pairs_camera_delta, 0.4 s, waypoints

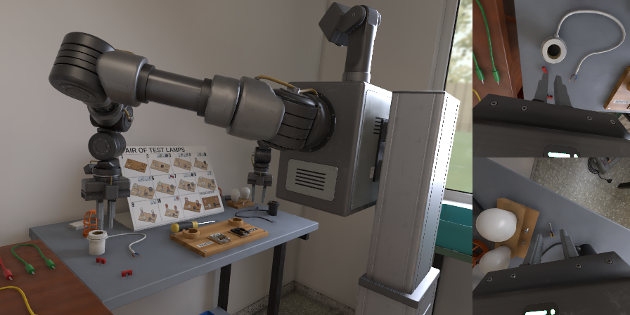R 100 194 1467, -9 99 12, 99 11 -10, 34. L -345 175 841, -9 99 13, 77 -1 63, 13. Base. Camera 403, 9 -99 -12

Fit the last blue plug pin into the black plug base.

R: position x=+0 y=+18 z=+0 rotation rx=+0.2 ry=-2.5 rz=-0.3 grip=-14 | L: position x=+0 y=+0 z=+0 rotation rx=+0.0 ry=+0.0 rz=+0.1 | base forward=+0 left=+0 turn_left=+0.0
